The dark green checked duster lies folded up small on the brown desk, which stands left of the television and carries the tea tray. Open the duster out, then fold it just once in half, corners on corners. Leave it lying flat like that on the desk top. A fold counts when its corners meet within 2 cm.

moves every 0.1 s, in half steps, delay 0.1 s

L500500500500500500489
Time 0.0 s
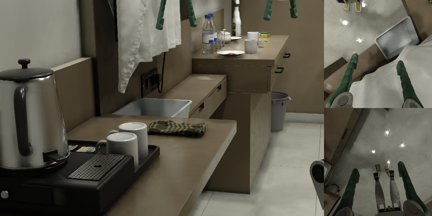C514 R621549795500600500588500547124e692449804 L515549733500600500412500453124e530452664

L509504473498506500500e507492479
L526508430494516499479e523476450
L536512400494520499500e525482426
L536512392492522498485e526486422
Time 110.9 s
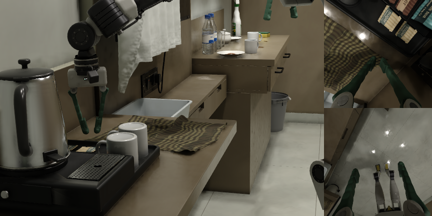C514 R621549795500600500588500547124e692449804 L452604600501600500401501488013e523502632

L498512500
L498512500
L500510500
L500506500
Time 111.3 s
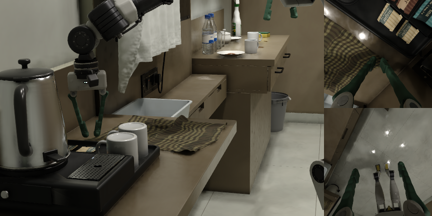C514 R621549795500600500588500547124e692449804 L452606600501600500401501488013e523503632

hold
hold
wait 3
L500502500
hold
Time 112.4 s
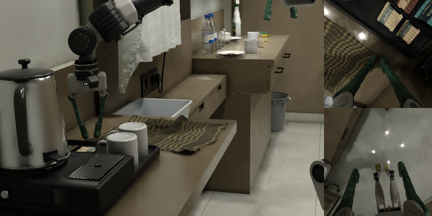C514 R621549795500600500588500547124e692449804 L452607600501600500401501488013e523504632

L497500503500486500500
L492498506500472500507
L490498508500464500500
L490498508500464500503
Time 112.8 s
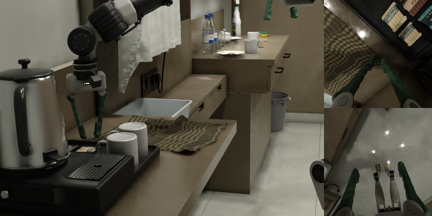C514 R621549795500600500588500547124e692449804 L451607601501600500403501474020e522504633

L492498508500464500500
L490498508500464500504
L490500506500464500500
L492500506498464500503
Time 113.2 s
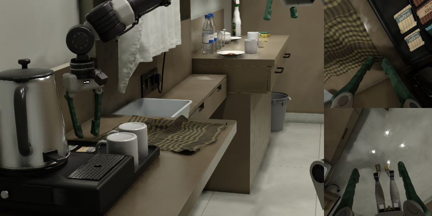C514 R621549795500600500588500547124e692449804 L449606602501600501414501449027e522504633

L492500506498464500500
L492500508500468502500
L495508503500480502500
L496514501
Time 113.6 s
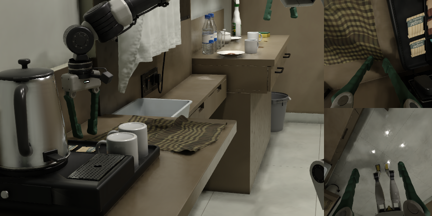C514 R621549795500600500588500547124e692449804 L447606604500600501429500429030e522504634

L500518498
L500516500500500500492
hold
L502502500500500500490
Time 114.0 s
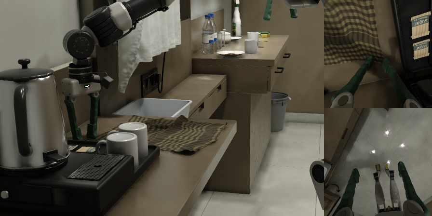C514 R621549795500600500588500547124e692449804 L447610604500600500431500428030e522507635

L504504501500500500490
L501502502500500500490
L503502505
L503502503500500500495
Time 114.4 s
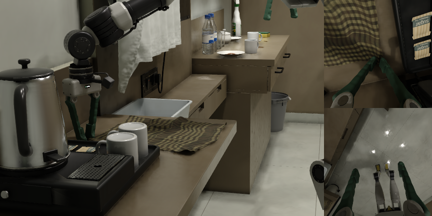C514 R621549795500600500588500547124e692449804 L448610604500600500431500428010e522506635

L503502503500500500495
L501502502
L501502502
L503500503
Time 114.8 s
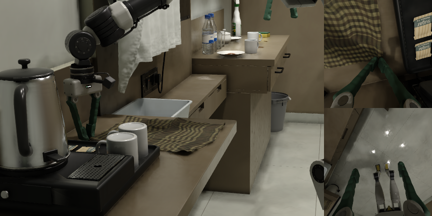C514 R621549795500600500588500547124e692449804 L448610605500600500431500428003e521505635

hold
L502496500
L502488500
L506478500
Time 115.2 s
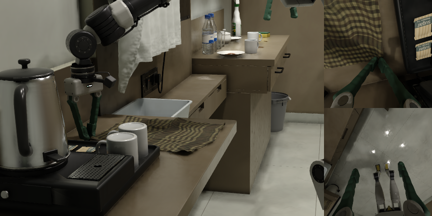C514 R621549795500600500588500547124e692449804 L449609605500600500431500428002e521503635

L511466497500502500500
L514460495
L511468497500500498500
L507486498
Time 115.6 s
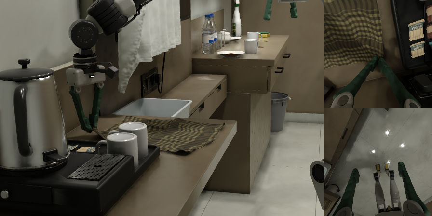C514 R621549795500600500588500547124e692449804 L451602604500600500430500428002e522495635

hold
hold
hold
L519482488e501478504
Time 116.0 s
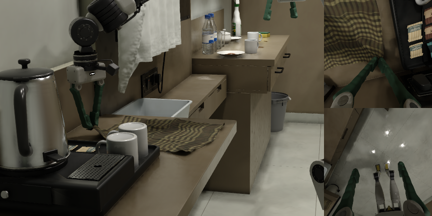C514 R621549795500600500588500547124e692449804 L451601604501600500430501428002e522493635

L537464476e508448502
L544452472501504502500e513434497
L544450472504512507500
L544450472507520512500
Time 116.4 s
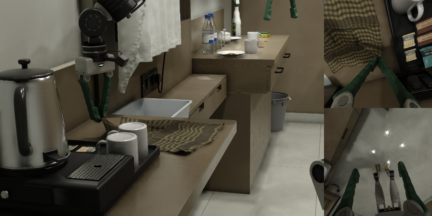C514 R621549795500600500588500547124e692449804 L459594600499600501429500430002e523484636

L537456478508526517500
L531460483508530517500
L528462487508530517500
L528464489510530517500
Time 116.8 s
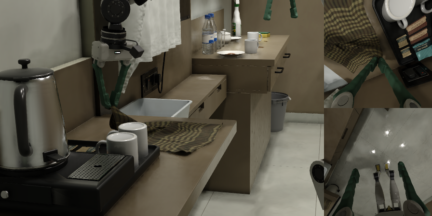C514 R621549795500600500588500547124e692449804 L467584595487599508416493445002e528470634

L530464487510530519500
L531462483510530519500
L534462482508530517500
L534460482508530517500e523492467
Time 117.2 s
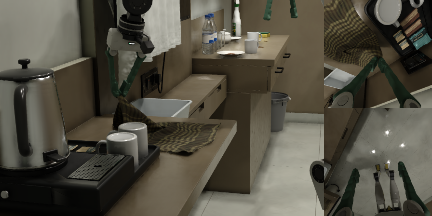C514 R621549795500600500588500547124e692449804 L473576592476595518408484465002e534464629

L534458482510530517500
L533458484510530517500
L531462483510530519500e545494445
L533472484510530519500e551500437
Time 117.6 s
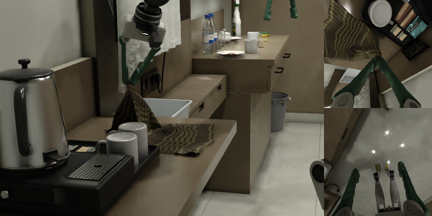C514 R621549795500600500588500547124e692449804 L480567588469590530405473485002e540462621

L533494484510530517500
L531514483508528517500
L526530486507524514500e543536439
L522534487505522514500e556530436
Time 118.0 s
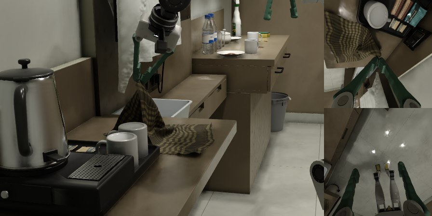C514 R621549795500600500588500547124e692449804 L488567585465583543408460503002e549466607

L521532489505520512500e560534437
L523534489505520512500e559540441
L523536489505522514500e558546445
L524538488507524514500e556558450
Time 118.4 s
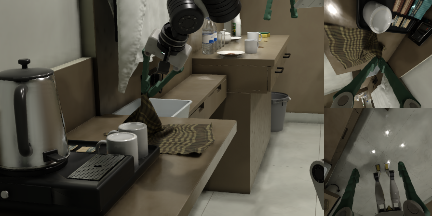C514 R621549795500600500588500547124e692449804 L493574582465578553414451515002e562474594

L526540486506524516500e551568455
L529540483506526516500e544576464
L531540483506528516500e536584472
L526534486506524516500e529572483
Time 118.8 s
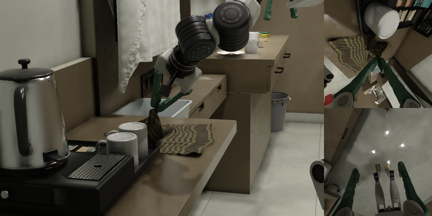C514 R621549795500600500588500547124e692449804 L499583579467570563425440527002e574489584

L512520493502514509500e510540492
L502504499500504502500
hold
hold
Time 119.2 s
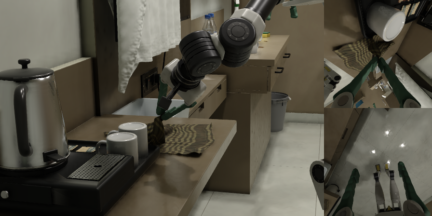C514 R621549795500600500588500547124e692449804 L501586578469567568431435532002e578500581

L500500500
hold
hold
hold
L526516488501504502500
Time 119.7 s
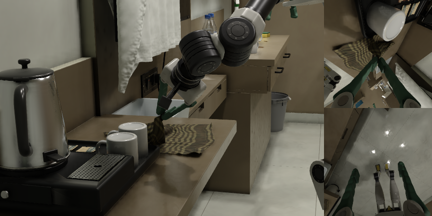C514 R621549795500600500588500547124e692449804 L501586578469567568431435532002e578499581

L550534476505508503500
L557542471505510503500
L552544474503508505500
L544544480501506502500
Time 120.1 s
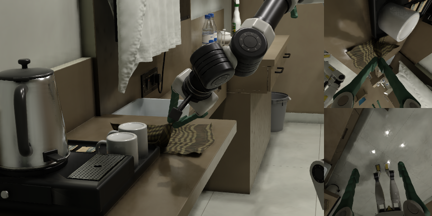C514 R621549795500600500588500547124e692449804 L510592574471564571434433534002e582506580

L537542483
L529538485500502500500
L524536486
L518530488498502500500e478518507
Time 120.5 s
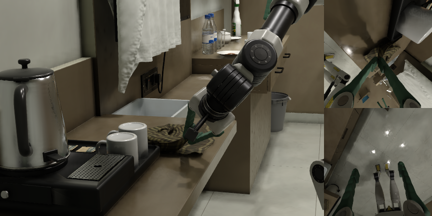C514 R621549795500600500588500547124e692449804 L518601570472562573436431534002e585512579

hold
L502504500
hold
hold
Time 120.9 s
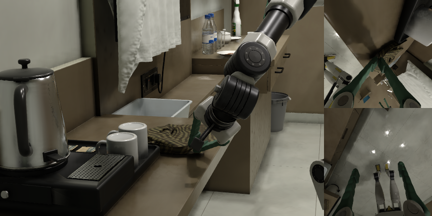C514 R621549795500600500588500547124e692449804 L520605568472563573436431535002e583515580

hold
L498500500500500500510
L498498500500500500518
L498496500
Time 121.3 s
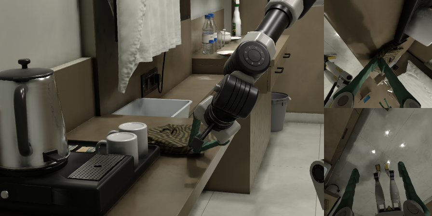C514 R621549795500600500588500547124e692449804 L520605568472563573436431535002e582515580

L498494500
L498496500
L500498494
L504494483496500499500
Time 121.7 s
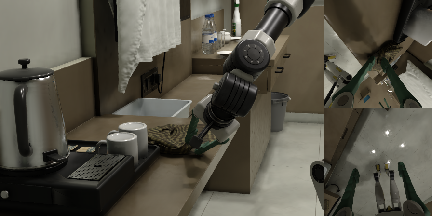C514 R621549795500600500588500547124e692449804 L520604568472563572436431535020e582514580

L509490471491500496500e484488504
L513478466484498492500e485460500
L512470470478496488500
L513462474474496487500
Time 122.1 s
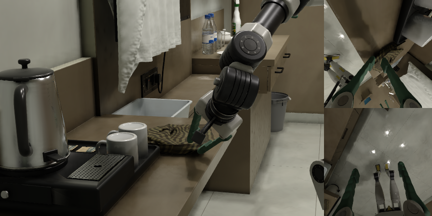C514 R621549795500600500588500547124e692449804 L522602563474568568434436539020e580511581

L508456484471496484500
L508454492469496484500
L506458500471496484500
L504474501482498491500
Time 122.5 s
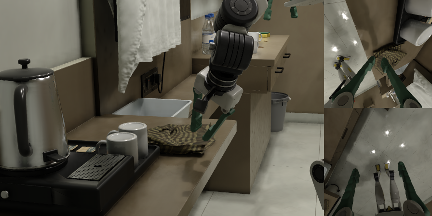C514 R621549795500600500588500547124e692449804 L524593559480584551426453548020e584490580

hold
hold
hold
L481500534492508500503
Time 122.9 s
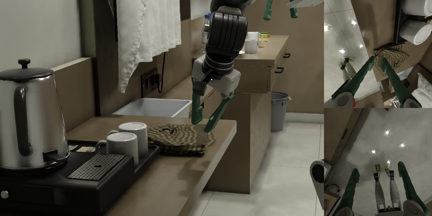C514 R621549795500600500588500547124e692449804 L524590559483589543424460551020e585482581

L462500567484516500506
L454502581480520499500
L453504579480520499509
L453506577479518501500
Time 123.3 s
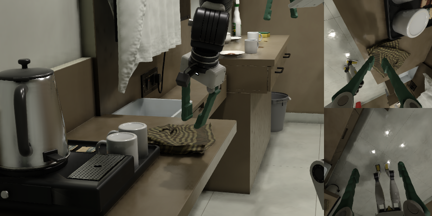C514 R621549795500600500588500547124e692449804 L518590570487593536429466562026e583476584

L453506577479518501500
L453508577480518499500
L453510577482516497505
L453514577483514496500
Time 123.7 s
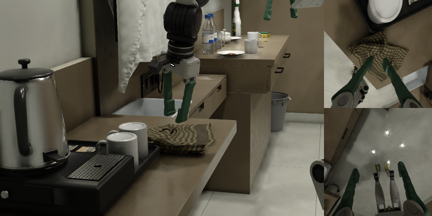C514 R621549795500600500588500547124e692449804 L508591587492597522439478576030e574470589

L452516574485514496503e435504537
L452518574485512496500e434510539
L452518574485512496503e431512544
L452520574483514496500e427518549
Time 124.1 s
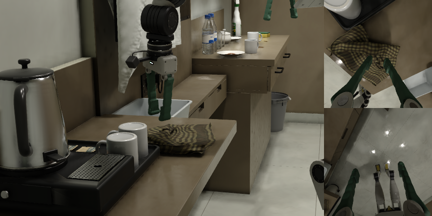C514 R621549795500600500588500547124e692449804 L497595603497599510446490584038e560469597

L455520569485512496500
L473514543490508498500
L490506514
hold
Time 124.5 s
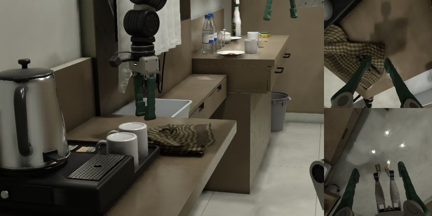C514 R621549795500600500588500547124e692449804 L488599616501600499453501588041e546473607

L500498498
hold
L500500500
L502500500500488500497
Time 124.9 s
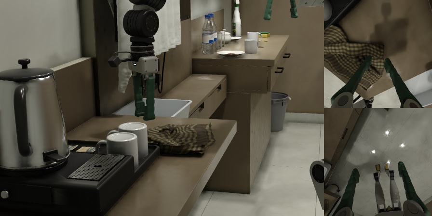C514 R621549795500600500588500547124e692449804 L488598617500600499454501589041e546473607

L503500503500466500500
L503500503500452500496
L505502505500448500500
L505502505500448500500
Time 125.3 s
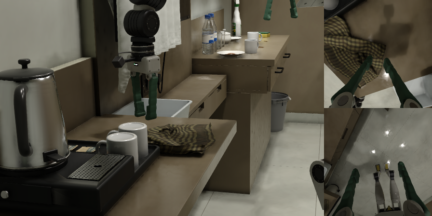C514 R621549795500600500588500547124e692449804 L489598617500600500436501577037e547474606

L505502505500448500500
L505502505500446500496e508516485
L505502505500446500500
L505504505500448500500
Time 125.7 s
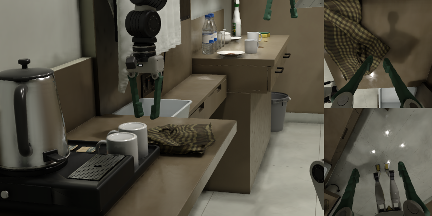C514 R621549795500600500588500547124e692449804 L490599618500600500411500546033e548477603

L505506505500448502500
L505506505500448502496
L503506503500448502500
L503506505500448502500e507518487
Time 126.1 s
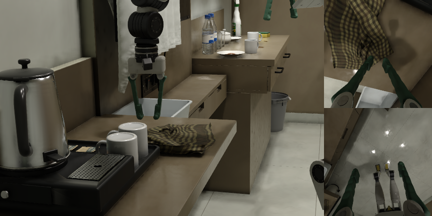C514 R621549795500600500588500547124e692449804 L491600619499600500400499508029e549480601

L505506505499448504500
L505508505499448504497
L505508505501448502500
L503506505501460502500
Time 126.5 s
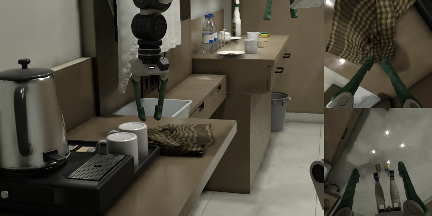C514 R621549795500600500588500547124e692449804 L492601620497600498405497469026e551483599

L501502502500480500500
hold
L500500500
hold
